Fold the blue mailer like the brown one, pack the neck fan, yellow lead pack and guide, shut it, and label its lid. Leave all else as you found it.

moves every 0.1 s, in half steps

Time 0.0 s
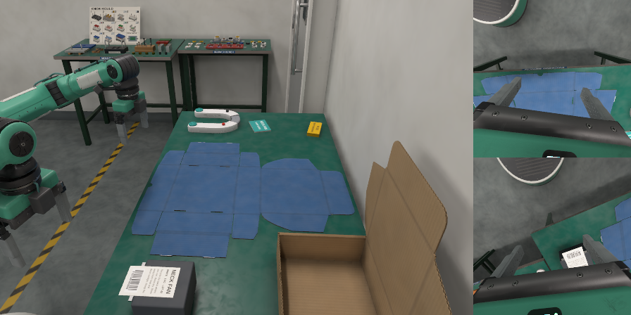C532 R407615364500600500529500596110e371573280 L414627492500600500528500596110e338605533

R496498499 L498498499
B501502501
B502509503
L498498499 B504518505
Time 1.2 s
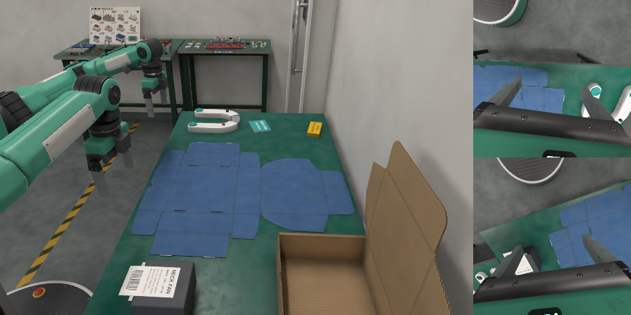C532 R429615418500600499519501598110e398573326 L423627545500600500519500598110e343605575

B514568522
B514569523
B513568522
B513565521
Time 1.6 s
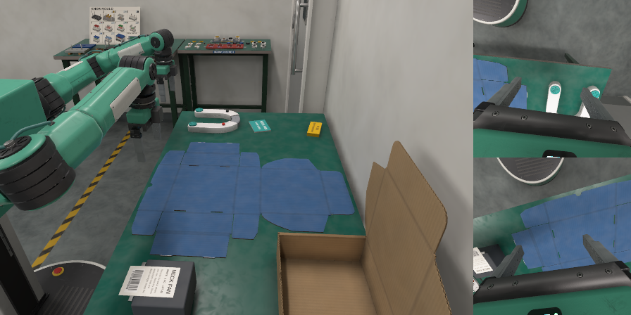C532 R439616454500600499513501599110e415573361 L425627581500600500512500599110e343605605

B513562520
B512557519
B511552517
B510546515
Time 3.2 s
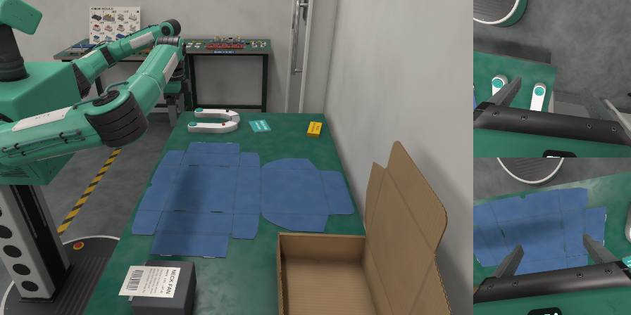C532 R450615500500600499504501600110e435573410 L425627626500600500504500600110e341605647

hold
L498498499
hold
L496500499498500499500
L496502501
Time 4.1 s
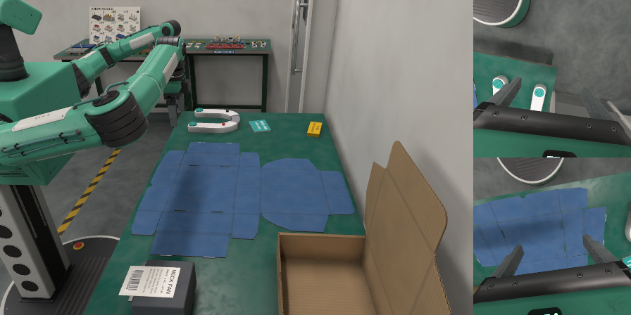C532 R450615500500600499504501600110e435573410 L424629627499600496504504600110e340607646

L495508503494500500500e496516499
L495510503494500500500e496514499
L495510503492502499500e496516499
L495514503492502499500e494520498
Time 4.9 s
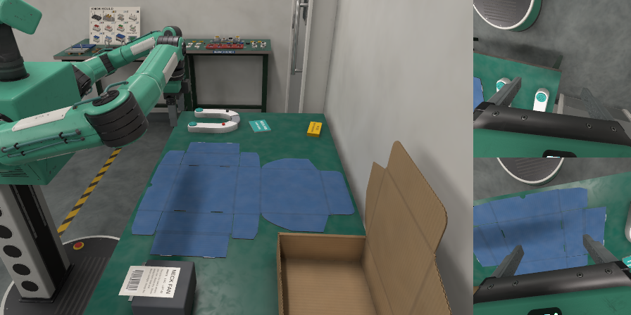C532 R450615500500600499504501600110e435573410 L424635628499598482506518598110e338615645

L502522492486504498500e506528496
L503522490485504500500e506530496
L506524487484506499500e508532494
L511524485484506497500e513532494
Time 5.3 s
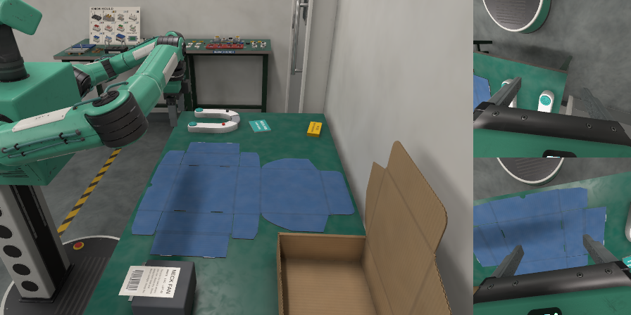C532 R450615500500600499504501600110e435573410 L425641626499596471510529595110e339622644

L513524479484508497500e515532492
L516526476482510496500e520534492
L519524473482510496500e524534491
L523524468482512496500e526536490
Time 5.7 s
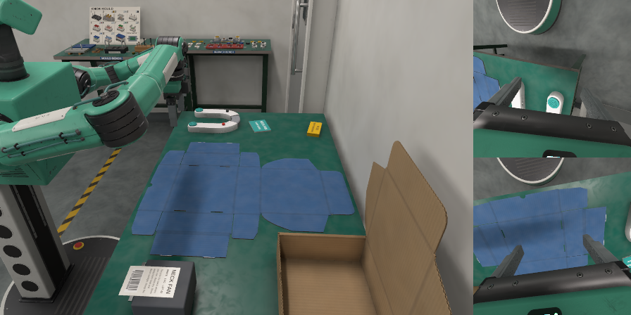C532 R450615500500600499504501600110e435573410 L429647621499591459517541590110e343630642

L527520462483514494500e535534488
L531518457483514494500e538532487
L534516454483514494500e542530486
L537514451483516494500e547528486
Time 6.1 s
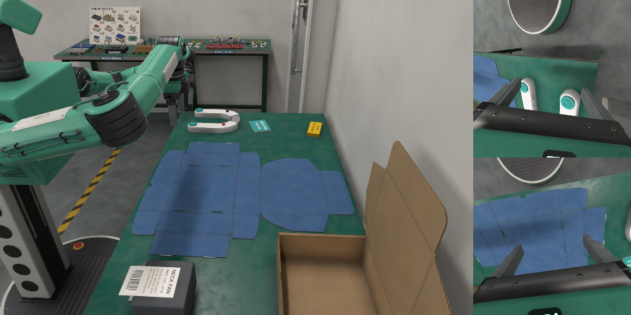C532 R450615500500600499504501600110e435573410 L436651613497585448528551581110e351637640

L539510445483518494500e554526484
L542506442485518493500e556522482
L546506435487516494500
L551510428487516496500
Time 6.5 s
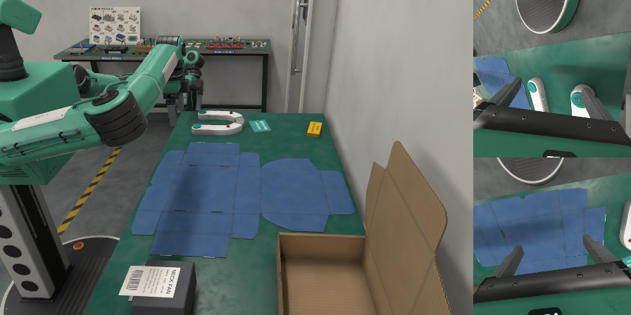C532 R449615501500600499504501600110e435573410 L445652602493580441539557572109e362641637

L555514421485514500500e568524472
L561518415489508503500e571518470
L567524404491504503500e574520465
L500500500498500499500 B500500500
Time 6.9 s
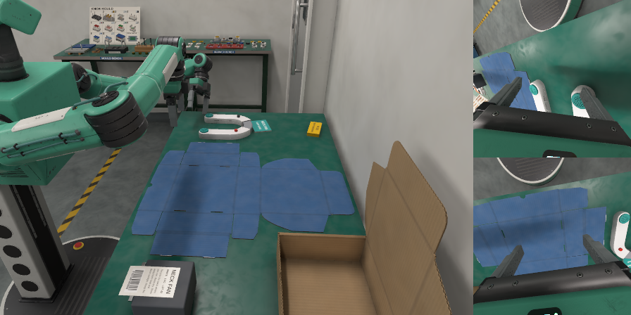C532 R450615500500600500505500600110e435573410 L452652594490579439542559569108e370642634

hold
hold
hold
hold
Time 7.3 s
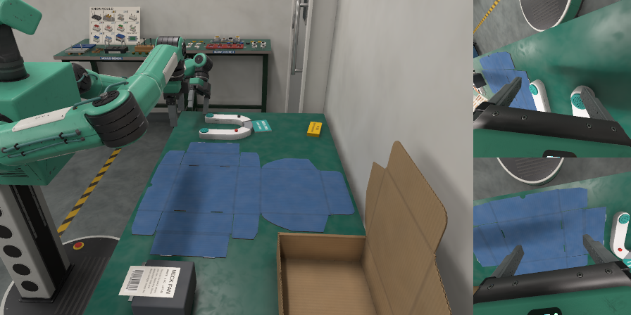C532 R449615500500600499504501600110e435573410 L452652594490579439542559569109e370642634

R510508476500500500491 L509500484503498499492e510490501
R524518451500500500476 L525500468508496501477e525478502
R538528426 L539500450513492500500e539474498
R545534414500500500483 L548496444517490499484e551476491
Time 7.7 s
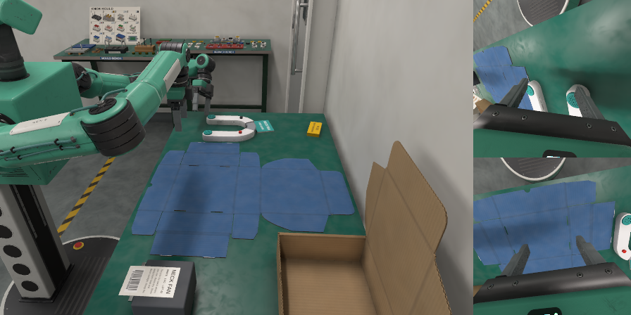C532 R455619492500600499504501600086e434576402 L457653588492582443539555573086e375638635

R546536410 L551496441519488500500e562494478
R545536412501502498485 L553498441519488500484e569500470
R545536414 L553500439519488500500e570502464
R547536412500500500485 L551498439519488500484e571498462
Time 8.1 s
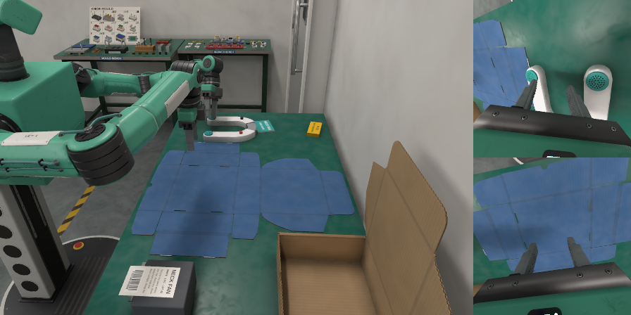C532 R464626475500600500505500600056e431582387 L467653577495588453533546582054e388636629

R547536412 L551498439519488500500e573498456
R547534412500500500485 L553498439519490500484e572492454
R545534412 L554498437517490499500e572482454
R546536410501502498485 L553498439519488500486e569472455
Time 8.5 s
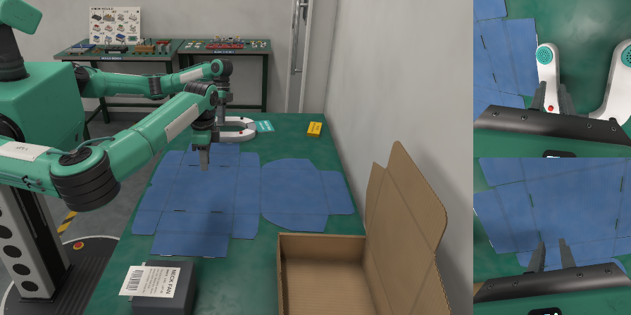C532 R475635454499600500505500600025e427588375 L480653562498594467525532591022e404634620

R547536412 L551498439519488500500e570476447
R547534412500500500490 L551498439519488500494
R547536412 L554502437519488500500e568480434
R547536412 L553504439519490500500e565468435
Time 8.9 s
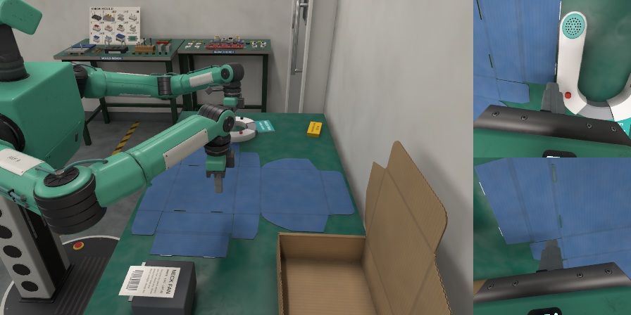C532 R486643435499600500505500600000e423593367 L492653549499598481517519597000e418629608

R545538414 L549512444517490499500e556474436
R543540417 L543522451517490499500
R537552430 L531536462517490499500
R530564445499502497500 L521544475515492500500
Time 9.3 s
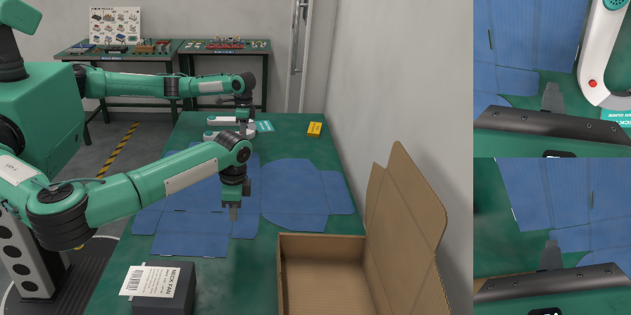C532 R496653417499600500505500600000e420598363 L502659539500600494509505599000e428626595

R517564466 L510544489509494499500
R507558483 L502540494504496499500
R500546494 L498530499503498499500
R498534499 L497522501
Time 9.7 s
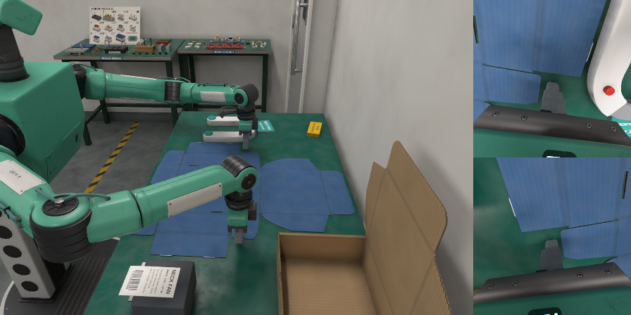C532 R498666412500600500506500600000e420604362 L504667537500600499506501600000e429629592

R497518501 L497510501
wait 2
L498504499
L498508499
hold
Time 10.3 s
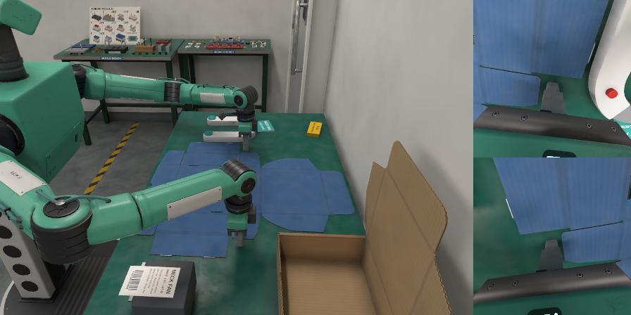C532 R498668412500600500506500600000e420605362 L504669537501600499506500600000e429629592

hold
R499502508 L502504488
R500500515 L503500478
R501500517 L504498474
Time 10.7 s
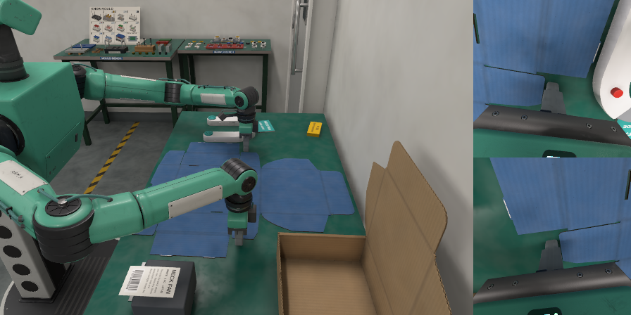C532 R498668413500600499506501600000e420605363 L504669534500600500506500600000e430629590

R500496515 L501496484
R499486510 L498486493
R498472508 L497470497
R498450514 L497450491
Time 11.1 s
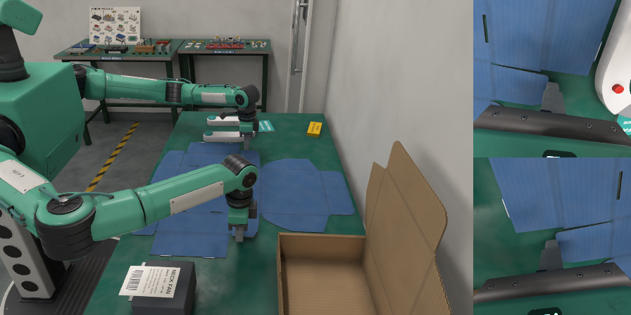C532 R499665414500600499506501600000e421604363 L504665533500600500506500600000e431628589

R498436520 L495438482
R500432534 L495432469e521456481
R500442534 L496440467e519448485
R498486499 L499484504e502476507
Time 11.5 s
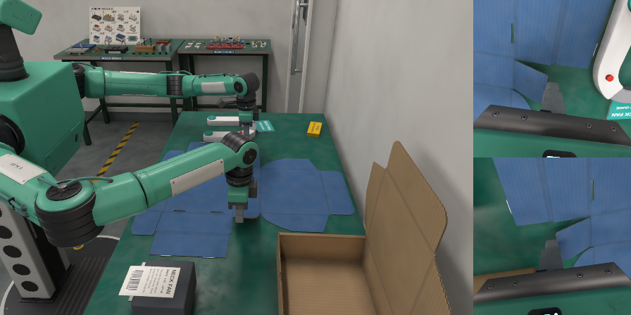C532 R499653419500600499506501600000e423598366 L504653528500600500506500600000e434620587

R495534458 L502534545e484508529
R495566458502500501500 L501566542
R497570484 L499572516
R498548499 L497548501
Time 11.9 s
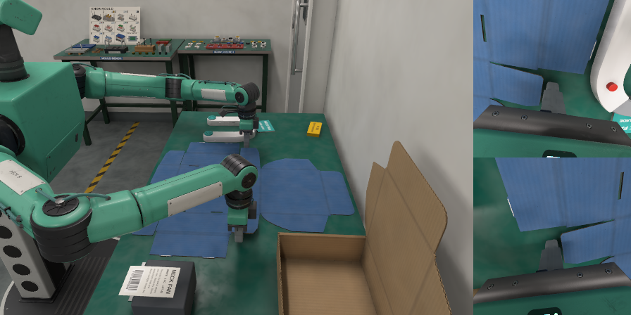C532 R498666413500600500506500600000e420603362 L504667535500600499506501600000e431624591

hold
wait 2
R498498499
hold
hold
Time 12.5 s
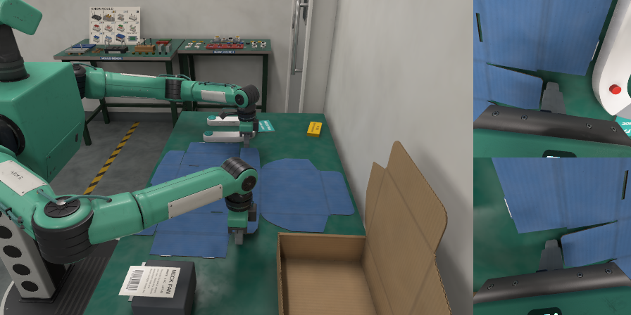C532 R498667413500600500506500600000e420604363 L504667535500600499506501600000e430625591

R497496501
hold
L497498501
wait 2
R498500506e506498508 L497498491
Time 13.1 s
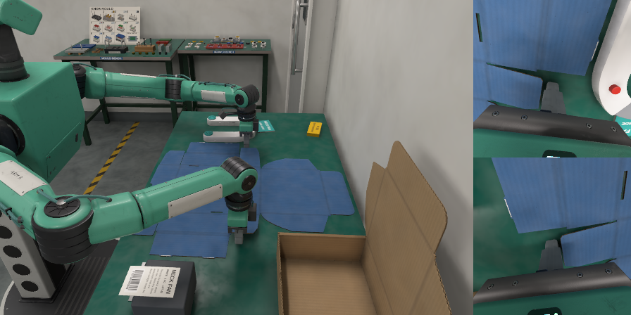C532 R498667413500600500506500600000e420604363 L504667535500600499506501600000e430625591

R498498514e507496511 L497494482
R498470520e510486514 L497470478e504498487
R500440527 L496442473e517476478
R500424544 L495426456
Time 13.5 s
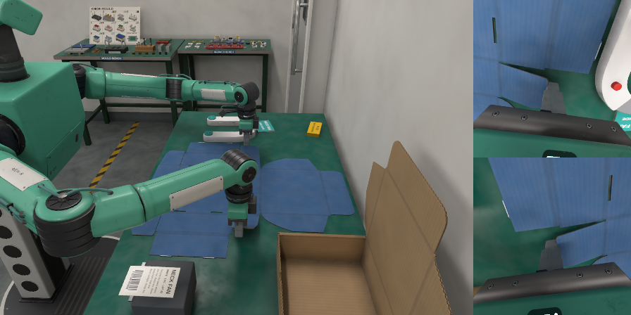C532 R499661417500600500506500600000e421601364 L504661531500600500506500600000e432623589

R501426561 L495426437
R502440578 L494440420
R504456592 L494456408e530458438
R505482596 L493482405e526464439
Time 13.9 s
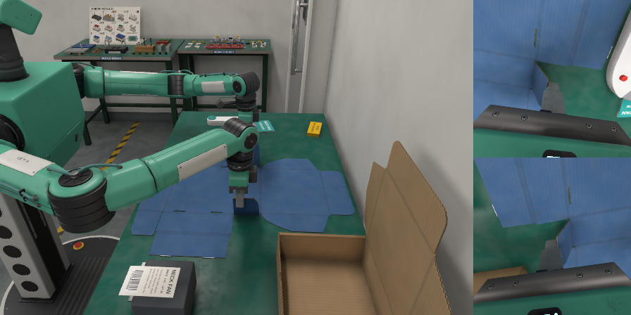C532 R499648432500600500506500600000e427595374 L503649515500600500506500600000e438615578

R503506589 L492504413
R500534571 L493532430
R500552551 L495552450
R500560527 L498562474
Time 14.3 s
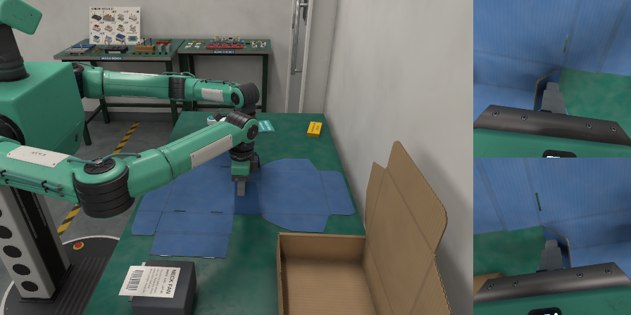C532 R500654448500600500506500600000e432598384 L502654500500600500506500600000e441616568

R498562512 L497562489
R498552506 L498552493
R498540508 L496540492
R498522506 L497522495
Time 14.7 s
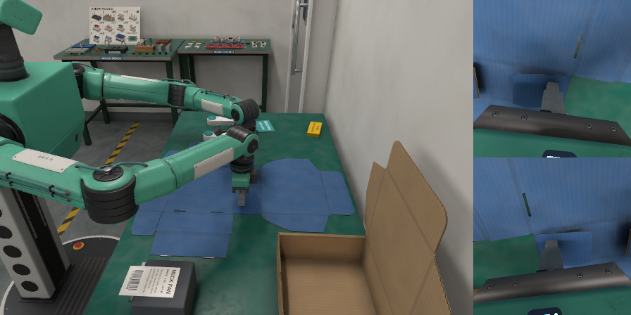C532 R501665450500600500506500600000e433603386 L502666497500600499506501600000e440622567

R497506501
R497484495 L498484506
R497464484 L498462518
R492444453 L497444547e499468535
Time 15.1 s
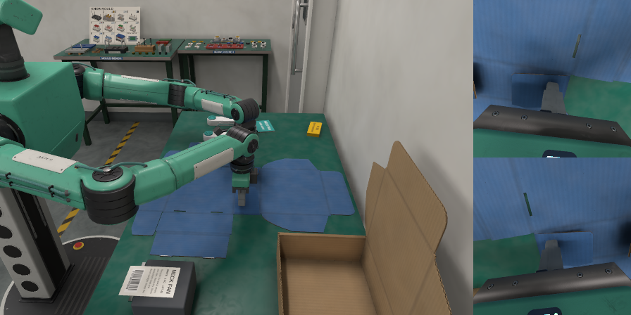C532 R501663449500600500506500600000e433602385 L502663499500600499506500600000e440621568

R482440427 L491440575e492470558
R461450418 L470448587
R438464425 L448464582
R418482442 L426482567e466494586
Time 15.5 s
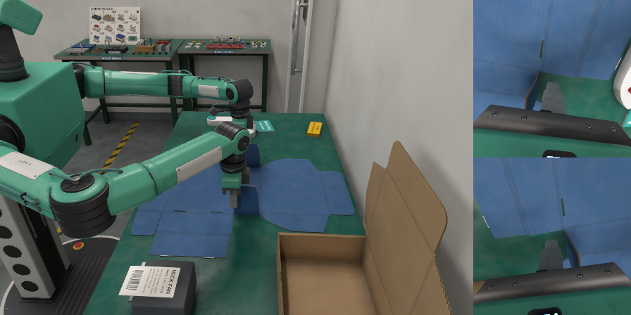C532 R495654435500600500506500600000e424598369 L498654513501600499506500600000e435618584

R404498459 L409498553e459488590
R397508469 L400510543e455502582
R393512472 L399514541e454512571
R393514474 L399514539e451514566
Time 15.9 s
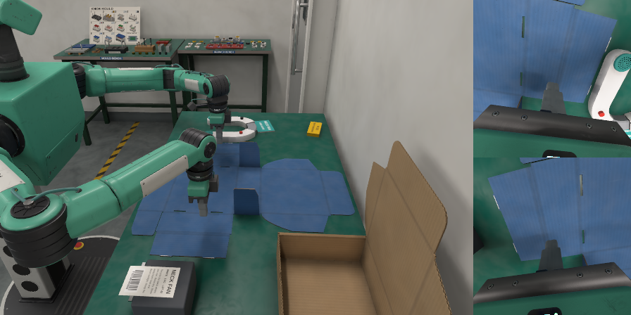C532 R472654425501600500506500600000e412598353 L477654526501600500506500600000e425617603

R393512474 L397512538e451508562
R393512474 L397514538
R395516474e441506454 L400516537
R400520476e442504458 L405520534
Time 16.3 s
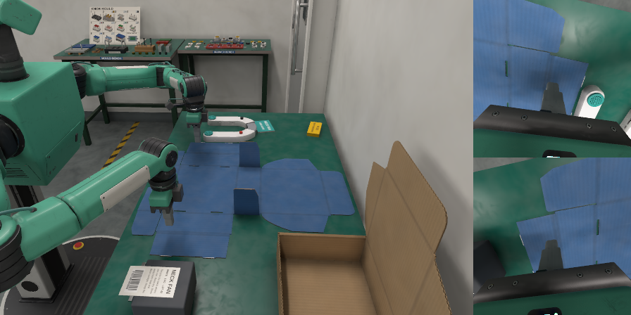C532 R449657419501600500506500600000e399599341 L455657534501600500506500600000e413619616

R410524479e445508461 L412524532
R432534484e462512475 L431536524
R452542491 L455542515
R474542496 L477542507
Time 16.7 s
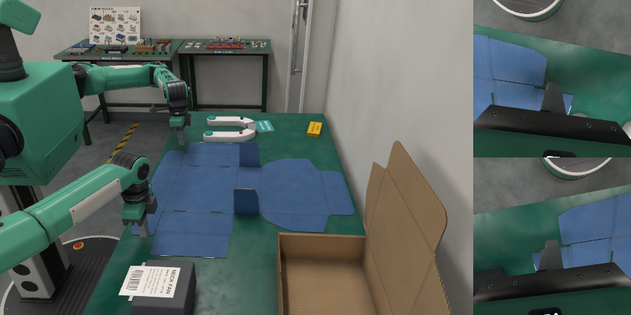C532 R434664416501600500506500600000e389601335 L441664539501600499506501600000e403621625

R489532501 L491532501
R497516501 L496518499
hold
hold
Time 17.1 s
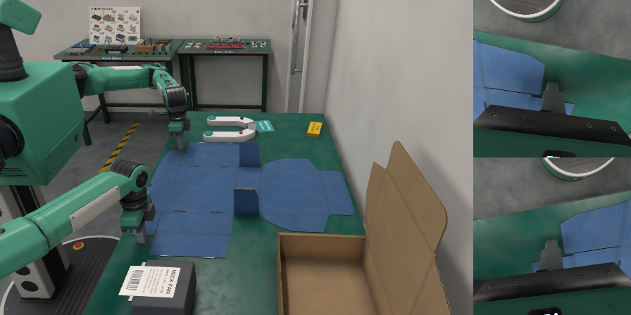C532 R433668416500600500506500600000e389603335 L440668540500600499506501600000e402623625

R499500508 L494500492
R499498516 L490498486
R498498518 L492496485
R498496512 L495494488
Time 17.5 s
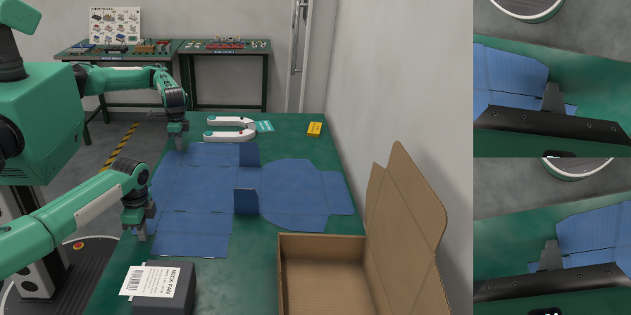C532 R433668418500600500506500600000e391603336 L439668538500600500506500600000e404623624

R498486506 L498484493
R500472506 L497472495
R501454511 L497454489
R500440519 L498440480
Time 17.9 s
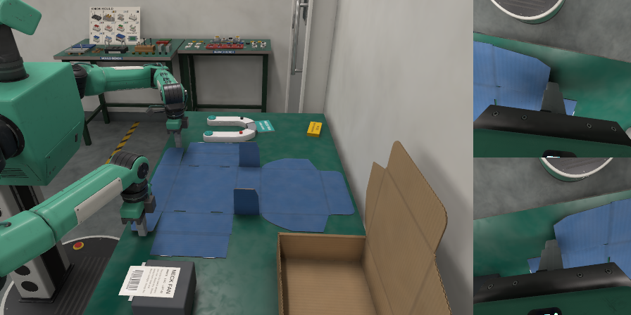C532 R433663419500600499506501600000e392601336 L438663537500600500506500600000e406621623

R501434530 L497434470
R500444532 L498442468e535464478
R499486497 L501486504e496466511
R497534457 L503534543e458488539
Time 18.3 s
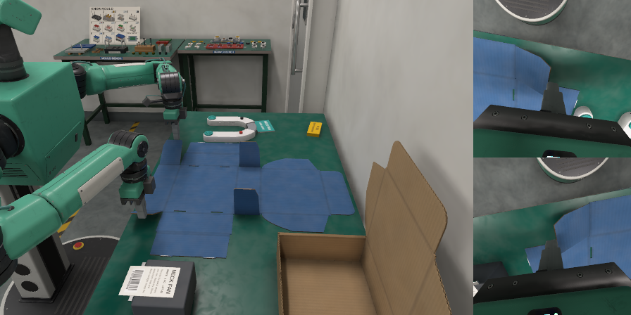C532 R434654422500600500506500600000e395598338 L438654533500600500506500600000e410615621

R495564458 L499564542
R497570484 L499570516
R500548500 L499548502
L500518500
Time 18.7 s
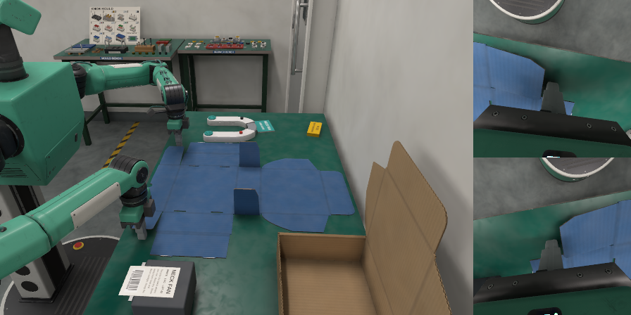C532 R433667417500600500506500600000e390603335 L439667539500600500506500600000e404619625

hold
R496496499
hold
hold
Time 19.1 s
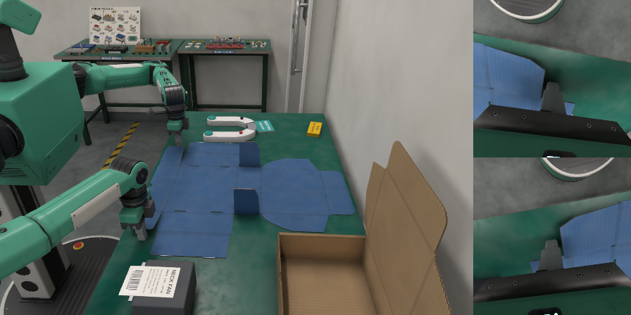C532 R433667417500600500506500600000e390603335 L438667539500600499506501600000e403619625

R499494510 L499494491
R500488519 L497486482
R501468523e524482512 L497468478
R500448525 L498448474
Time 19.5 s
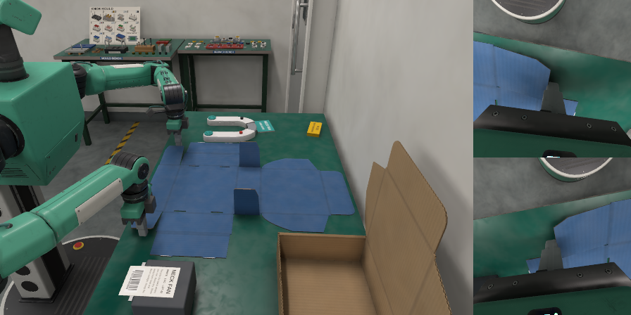C532 R433664420500600500506500600000e392602337 L438664536500600500506500600000e406619623

R501434542 L495434456
R502434559 L494432439
R504444579 L495444418e570472434
R505460594 L495460406e573458425
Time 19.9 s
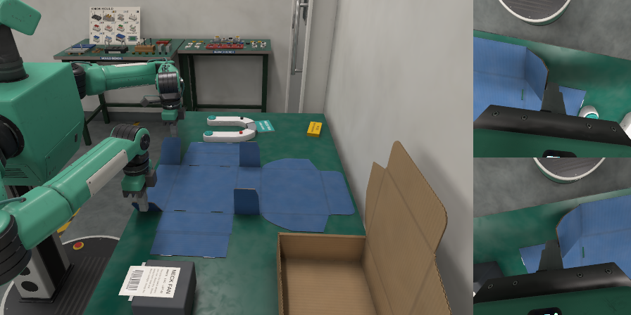C532 R434650431500600500506500600000e402596344 L438650524500600500506500600000e418614613

R505482596 L493484405e566472420
R503504589 L493504412e554496423
R501534570 L491532430e537518436
R501552549 L495552450e522528459
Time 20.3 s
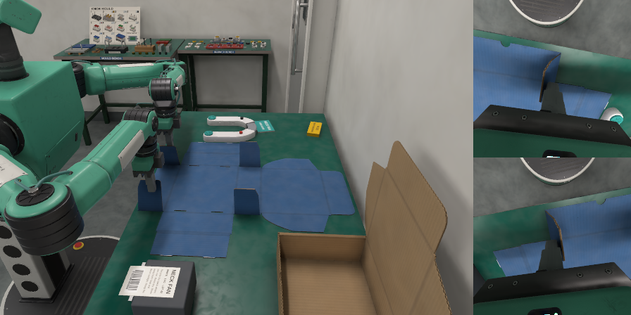C532 R435651449500600500506500600000e417595359 L437651506500600500506500600000e430611597

R499560529 L496562473
R498560514 L497562489
R498552508 L498552493
R498540508 L498540493
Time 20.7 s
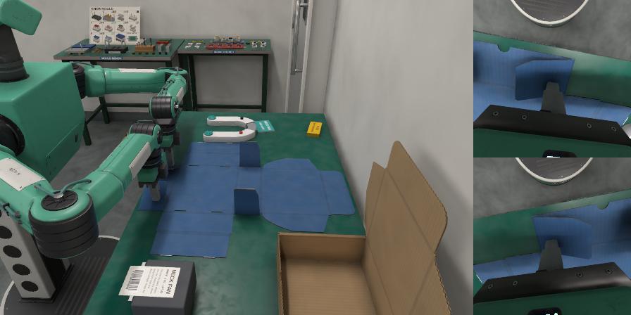C532 R435664454500600500506500600000e420602363 L436664502500600500506500600000e430618594

R499524504 L499522496
R499506502
R497484495 L498484506
R498466487 L499464516
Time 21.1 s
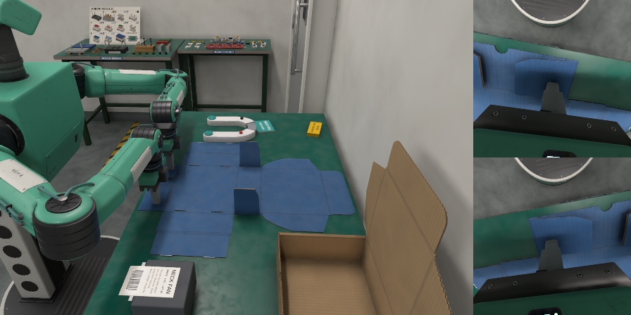C532 R435665454500600500506500600000e420603363 L436665502500600499506501600000e430619594

R497462476501500503500 L500450538500506500500
R497470472501500504500 L501452555500516500500
R495478469500500506500 L504460554500526500500
R497478470 L506468546500534500500
